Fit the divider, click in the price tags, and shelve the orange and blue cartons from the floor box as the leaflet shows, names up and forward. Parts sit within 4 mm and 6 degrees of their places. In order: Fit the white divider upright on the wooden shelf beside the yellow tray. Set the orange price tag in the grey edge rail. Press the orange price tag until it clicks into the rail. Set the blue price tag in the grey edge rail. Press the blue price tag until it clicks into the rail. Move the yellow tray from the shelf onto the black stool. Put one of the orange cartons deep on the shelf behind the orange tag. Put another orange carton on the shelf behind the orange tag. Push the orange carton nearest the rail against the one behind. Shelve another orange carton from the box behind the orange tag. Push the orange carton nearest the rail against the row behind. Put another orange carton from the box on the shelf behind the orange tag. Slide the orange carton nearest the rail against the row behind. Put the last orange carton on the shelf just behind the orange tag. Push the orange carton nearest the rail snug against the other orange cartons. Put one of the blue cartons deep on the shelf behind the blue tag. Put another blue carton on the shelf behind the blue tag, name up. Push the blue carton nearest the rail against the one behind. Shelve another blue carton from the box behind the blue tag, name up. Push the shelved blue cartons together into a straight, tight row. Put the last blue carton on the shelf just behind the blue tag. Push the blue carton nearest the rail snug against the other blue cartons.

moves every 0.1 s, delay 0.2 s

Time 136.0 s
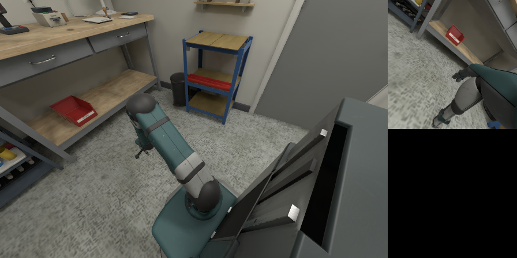C549 R408697378492599511428486568096t515488623i521606624m504606625e459567333 E454549

B564505582
B565505583
B566506586
B566506586
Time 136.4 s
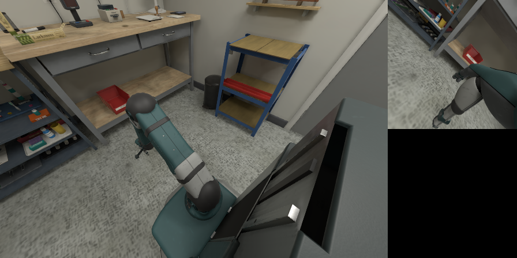C549 R408697378492599511428486568096t515488623i521606624m504606625e463567332 E454549

B566506585
B567506584
B566506584
B565506583
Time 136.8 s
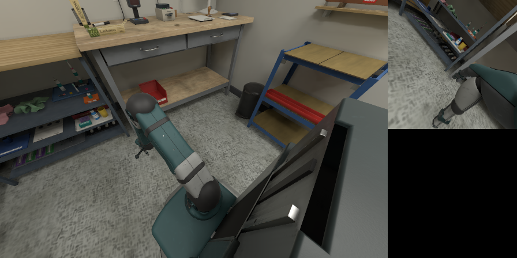C549 R408697378492599511428486568096t515488623i521606624m504606625e459567333 E454549

B564506582
B563506581
B562505579
R500500500 B560505576
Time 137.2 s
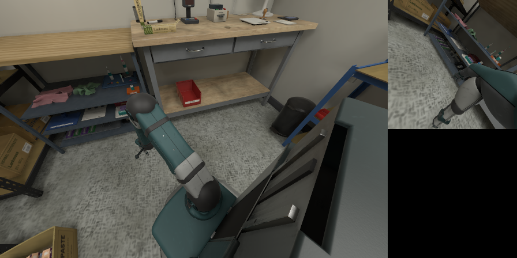C549 R408697378492599511428486568096t515488623i521606624m504606625e463567332 E454549

B558505574
B556505571
B553504566
B551504562
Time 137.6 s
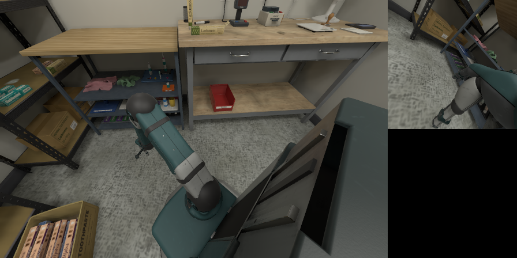C549 R408697378492599511428486568096t515488623i521606624m504606625e459567333 E454549

B548504559
R500500500 B545503555
B542503549
B539502545
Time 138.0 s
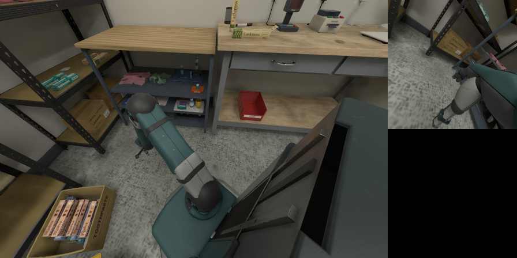C549 R408697378492599511428486568096t515488623i521606624m504606625e459567333 E454549

R500500500 B535502540
B531502536
B528501531
B524501524
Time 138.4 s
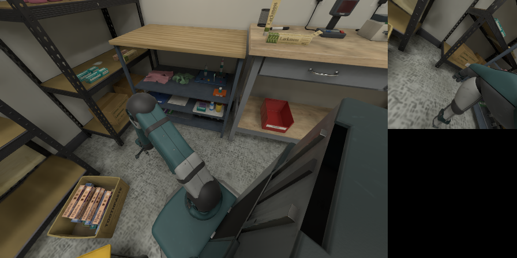C549 R408697379492599511428486568096t515488623i521606624m504606625e459567333 E454549

B520501520
R500499500 B515500516
R501500501 B511500511
B507500508
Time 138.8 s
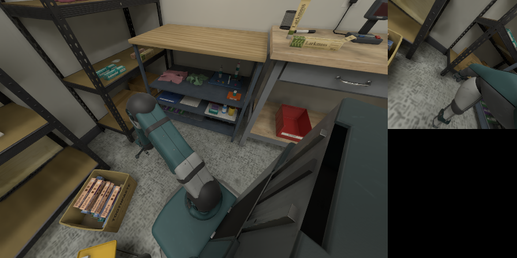C549 R409697379492599511428486568096t515488623i521606624m504606625e459567333 E454549

B503500505
hold
hold
hold
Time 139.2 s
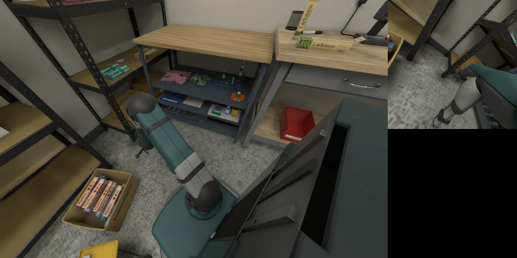C549 R409697379492599511428486569096t515488623i521606624m504606625e459567333 E454549

R487503493500497500500t500514501i500491501m500490500 B500500500
R474507486500494500500t500516501i500488501m500487500
R464510480500492500500t500514500i500487500m500487500
R458511477500491500500t500511500i500489500m500487500
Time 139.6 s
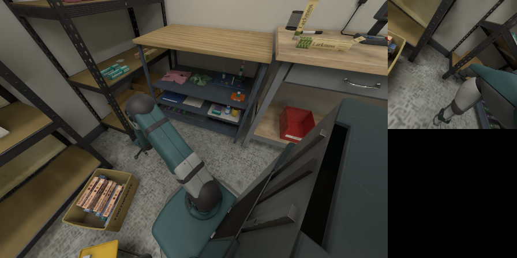C549 R403699376492599511426487565084t515499624i521597626m504598625e456569332 E454549

R455511475500491501500i500490500m500489500
R455512474500491501500i500495500m500495500
R456512472500491501500i501500500m500500501
R457511471499492500500t500507500i500497500m500499500
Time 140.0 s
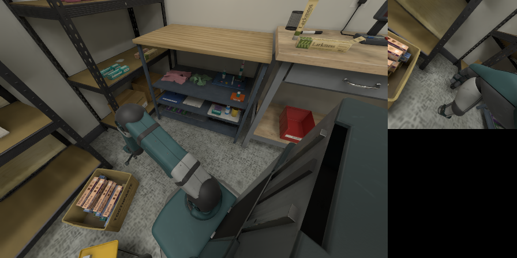C549 R385703366490599510418486555061t515509624i521585625m504585625e447575327 E454549

R457511469499492500500t500499500i500499500m501500500
R459511468500492501500t500506500i500495500m500497500
R460511466500492501500t500498500i500499500
R461511465500492501500
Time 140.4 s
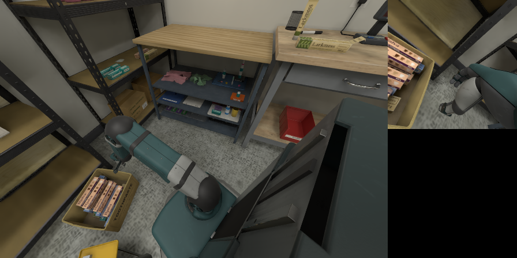C549 R365709352489599507411487543056t515513624i521582625m504584625e438583320 E454549

R462511464500492500500i500501500
R463510463500492501500i500501500
R464510462500492501500
R465510461500492501500
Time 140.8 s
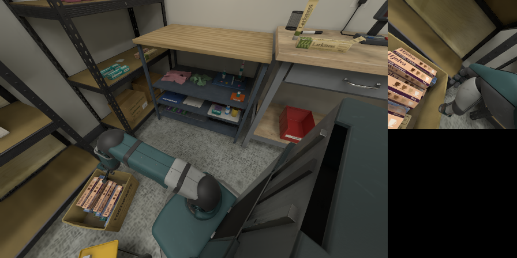C549 R348714337487599506406486532057t515511624i521583625m504583625e431592312 E454549

R466510461500492500500
R467510462500493500500
R472509467499494501500
R478507474500496501500
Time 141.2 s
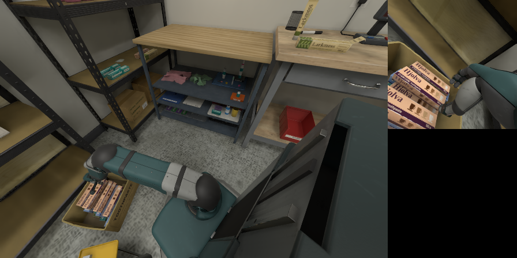C549 R336718323487599505403487522057t515511624i521583625m504583625e426602304 E454549

R488503485
hold
R499499499
R500500499500500500500
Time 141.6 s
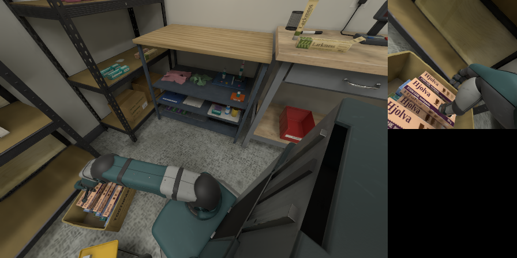C549 R330720316487599504403486519057t515511624i521583625m504583625e425607300 E454549

hold
R500500500
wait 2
R502506514502500500500t500501500i500499500
R504514529504501500500t501505500i500497500m500498500
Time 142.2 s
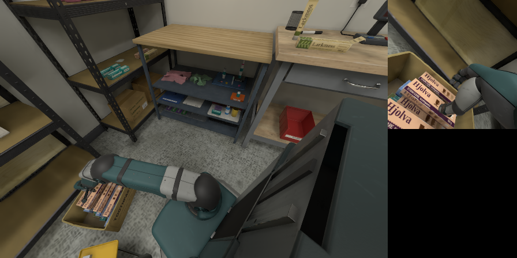C549 R330720316487599504403486518057t515511624i521583625m504583625e425607300 E454549

R506520538505501500500t500501500i500499500m500499500
R506521542506501499500m500499500
R506521544506501499500
R506521543505501499500
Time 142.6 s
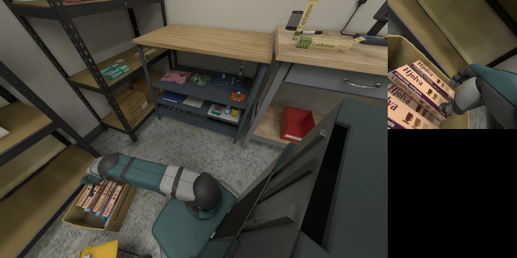C549 R332728333488599512403486518054t515513624i521582625m504582625e426615307 E454549

R506521534504501500500
R504521523503501500500
R502521512502500500500
R501521504
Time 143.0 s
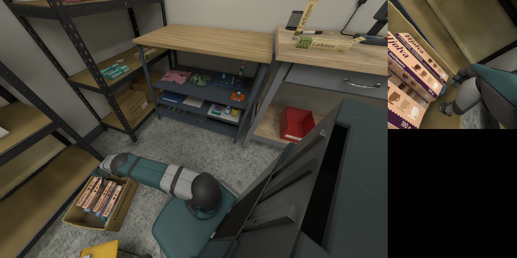C549 R334736345489598517403486519055t515512624i521582625m504582625e428627313 E454549

R499516495
R498509489499500501500
R497503485498500501500
R497501482498500500500
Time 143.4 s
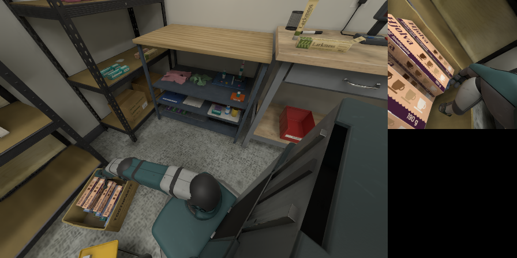C549 R334743344488598517403485519055t515512624i521582625m504582625e429635312 E454549

R496501481498499500500i501500500
R496501480498499500500
R497501480497499500500
R497501480497500500500t501499500i502501500
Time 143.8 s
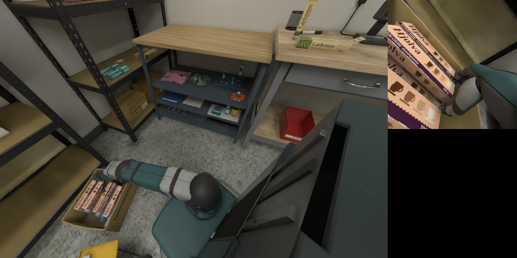C549 R332743337487598513403485519054t514513624i520581625m504582625e428635309 E454549

R497501480497499500500t501499500
R497500481498499500500
R498500487t501499500
hold
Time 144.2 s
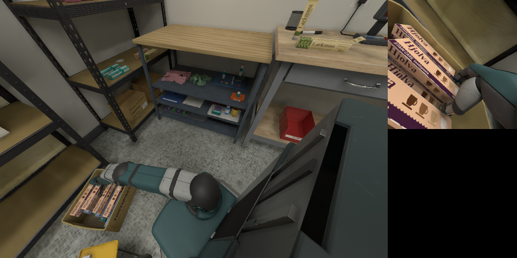C549 R331743329487599509403485519054t515512624i521581625m504582625e427634306 E454549

Rt501499500
Rt500504500i500495500m500495500
Rt500505500
Ri500495500m500495500
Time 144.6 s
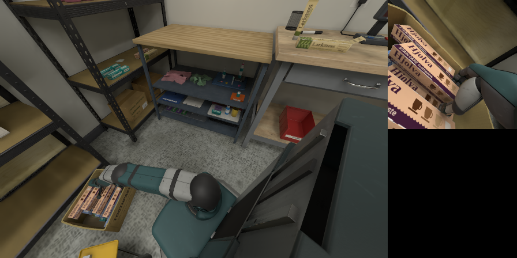C549 R330743328487599509403485519054t516513624i521581625m504581626e427633305 E454549

Rt500504500i500495500m500495500
Rt500504500i500495500m500499500
Rt500504500i500495500m500501500
Rt499500500i500499500m500499500
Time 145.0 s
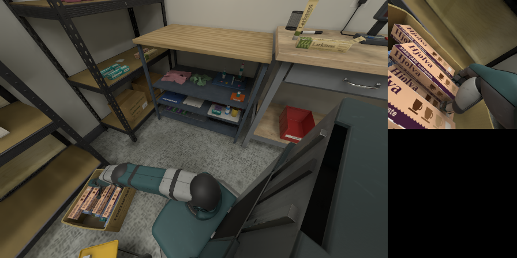C549 R330743328487599509403485519042t515518624i521576625m504576625e427634305 E454549

Rt500505499i500496499m500496499
Rt500510498i500493499m500494499
Rt501513498i500491499
Ri500492499
Rt501513498i500491499m500494499
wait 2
R502500508501500500500
R503501517502500500500t500509499i500494499m500496499
R504500522503501500500
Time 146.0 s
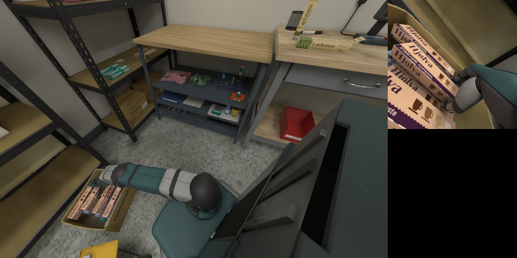C549 R331743329487599510403485519040t516519624i521574625m504575626e427634306 E454549

R505500522503501499500
R505500522503500499500t500511498i500493499
R504501520503500500500t500507499i500496499m500497499
R502500513t500502500i500499500m500499500
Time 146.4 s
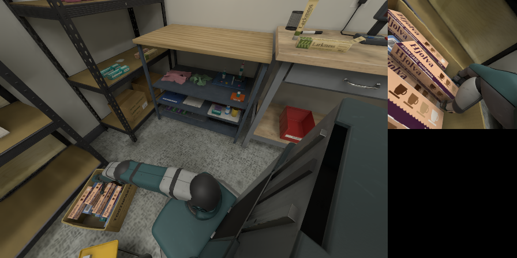C549 R333743338488598514403486519041t516519625i521574625m504575626e428634309 E454549

R501500505t500499500i500501500m500501500
Rt500497500i500503500m500503500
Rt500495500i500505500m500505500
Rt499493500i500507500m500507500
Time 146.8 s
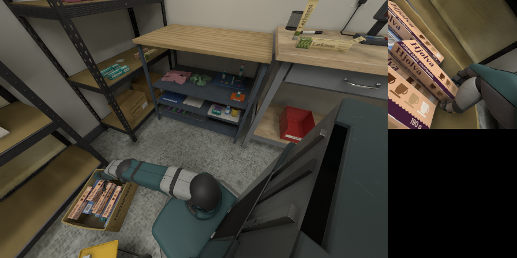C549 R333743341488598515403485519044t516517625i521576625m504576626e429635311 E454549

Rt499496500i500505500m500504500
Ri500502500
hold
hold
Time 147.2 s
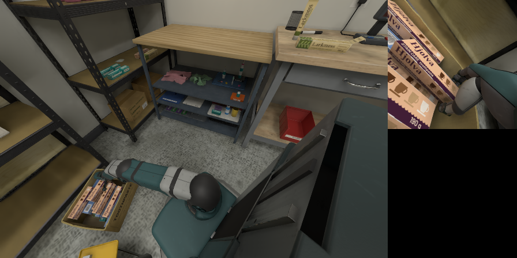C549 R333743341488598515403485519055t515512625i521582625m504582626e429635311 E454549

R500500498
R498500491499500500500
R496500484498500500500
R496500480497500500500
R496500479497500500500
R496500478497500501500
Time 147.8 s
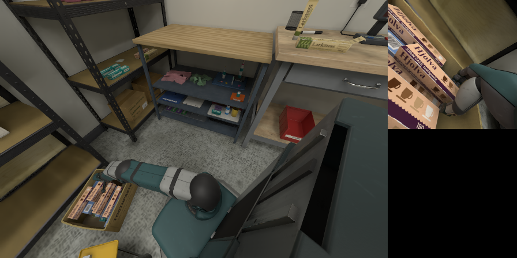C549 R332743337488598513403485519055t515512625i521582625m504582626e428634308 E454549

R496500480498499501500
R498500488
R499500495499500500500
hold
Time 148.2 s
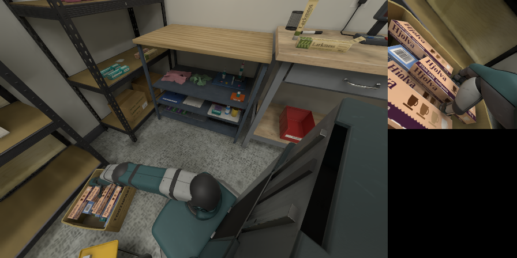C549 R331743328487599510403485518054t515512625i521582625m504582626e427634305 E454549

Rt500505500i500495500m500494500
hold
Rt500505500i500495500m500494500
Rt500504500i500495500m500494500
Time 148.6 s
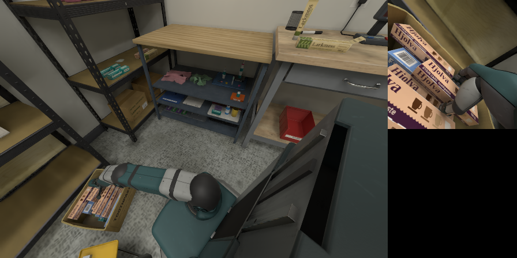C549 R330743328487599509403485519050t515514625i521580625m504579626e427634305 E454549

Rt500504500i500495500m500499500
Rt500499500i500495500
Rt500504499i500498500m501498499
Rt501509498i500496499m501495498
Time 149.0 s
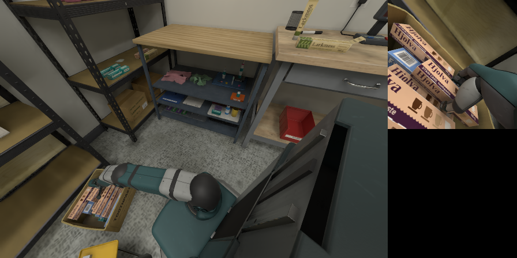C549 R330743328487599509403485519043t515517625i521575626m504575626e427634305 E454549

Rt501515497i500493498m500494498
Rt501514498
Ri499492499m500494499
hold
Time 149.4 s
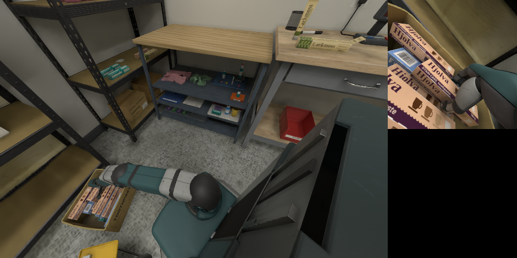C549 R330743328487599509403485519040t515518624i521574625m504574625e427634305 E454549

hold
hold
R500489500
R500478499
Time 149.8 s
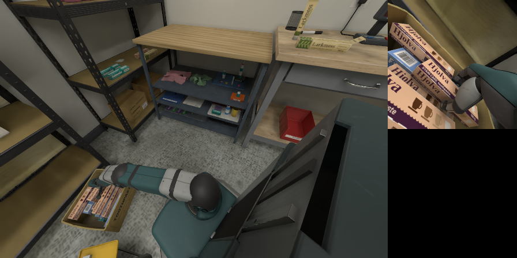C549 R330743328487599509403485519040t515518624i521574625m504574625e427634305 E454549

R499465499
R500457499
R501449496500499500500
R503448490
